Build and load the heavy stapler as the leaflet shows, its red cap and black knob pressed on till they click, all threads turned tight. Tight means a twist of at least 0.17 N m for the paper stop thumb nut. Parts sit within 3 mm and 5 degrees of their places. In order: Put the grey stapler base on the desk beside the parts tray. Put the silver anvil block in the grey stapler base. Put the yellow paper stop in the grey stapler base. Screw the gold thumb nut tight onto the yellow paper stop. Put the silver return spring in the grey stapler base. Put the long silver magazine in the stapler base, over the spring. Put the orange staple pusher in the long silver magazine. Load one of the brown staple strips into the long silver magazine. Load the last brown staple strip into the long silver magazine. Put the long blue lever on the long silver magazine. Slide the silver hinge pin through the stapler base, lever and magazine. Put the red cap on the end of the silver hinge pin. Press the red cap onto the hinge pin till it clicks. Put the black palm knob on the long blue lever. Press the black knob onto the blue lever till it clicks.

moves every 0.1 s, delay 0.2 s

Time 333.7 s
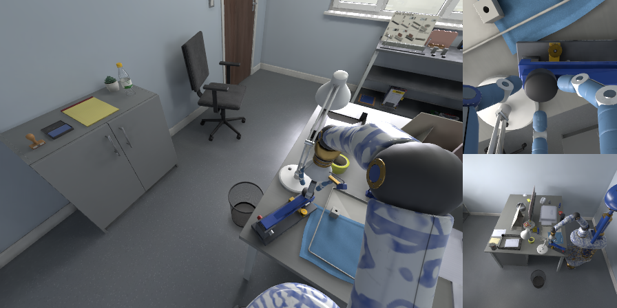C545 R572656362501600499400501496046t500470647i527515647m472516647e558553293 E531546

Rt500503500i497499500m503498500
Rt500506501i496498501m505497501
Rt500507502i495497503m505497503
Rt500510501i492495501m508496501
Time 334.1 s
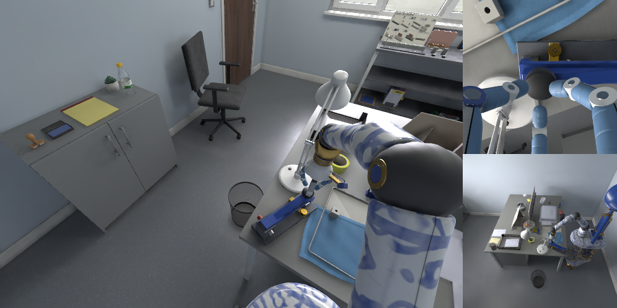C545 R572656362501600499400501496025t500478644i517510643m482510643e558553293 E531546

Rt500504499i496497499m504498499
Rt500518491i478487486m522487486
Rt500503500i498499500m503498500
Rt500511495i486492492m513492492
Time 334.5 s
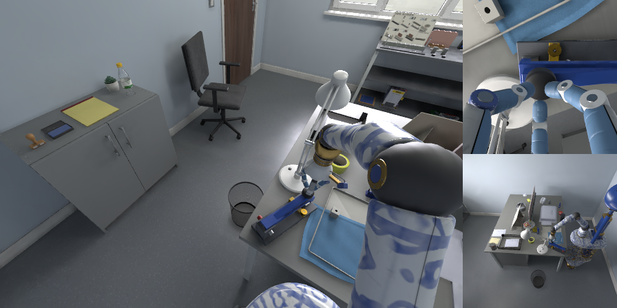C545 R572656362501600499400501496014t500485646i513507646m487508646e558553293 E531546

Rt500513492i483491488m517491488
Rt500496502i504503503m496503503
Rt500497502i502502502m498502502
R500504500t500496503i505503504m495503504
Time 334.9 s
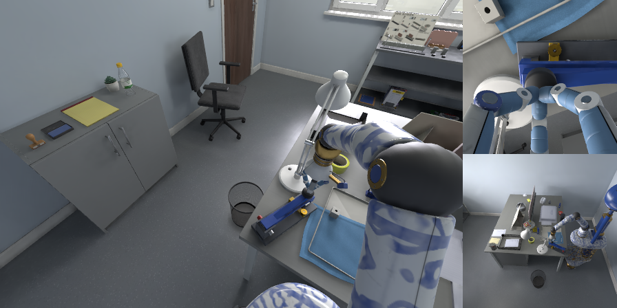C545 R572656362501600499400501496000t500493643i505503642m494503642e558553293 E531546

R500507500t500502499i497498498m503498498
R500508500t500512493i485491490m515491490
R500508499t500499501i502501501m499501501
R500509499t500497502i504503503
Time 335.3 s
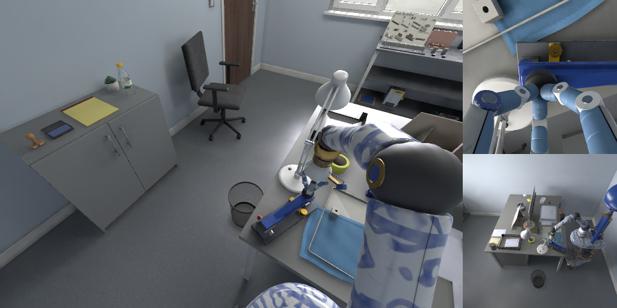C545 R572658362501600499400501496000t500491644i506503644m493503643e559554294 E531546

R499510499t500501500i499500500m501500500
R499511499t500506497i492496496m507496496
Rt500509495i490495494m510495494
Rt500509496i489494494m511494494
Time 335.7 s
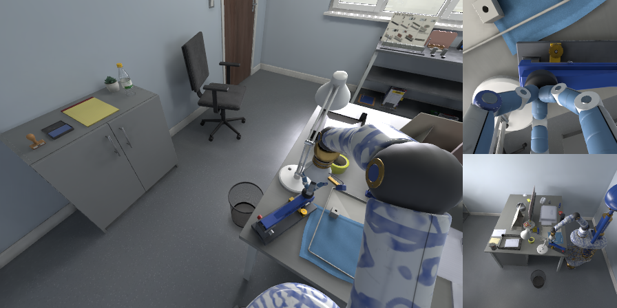C545 R572659363502600500400502496000t500491645i506503643m494503643e559554295 E531546

Rt500511495i487493492m513493492
Rt500512493i485492490m515492490
R499511500
R499512499t500512494m515492491
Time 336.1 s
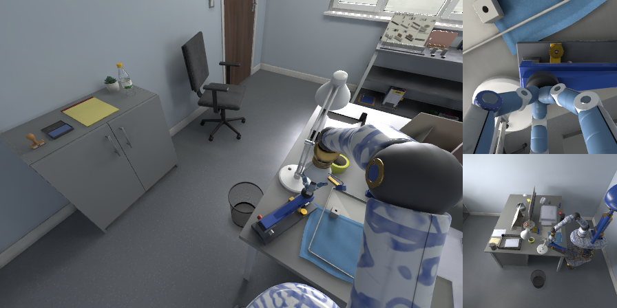C545 R572659363502600500400502496000t500492644i505502642m494502642e559554295 E531546

R499514499e497504505
R499515499t500513493i484491489m516491489
R499517499
R499519499
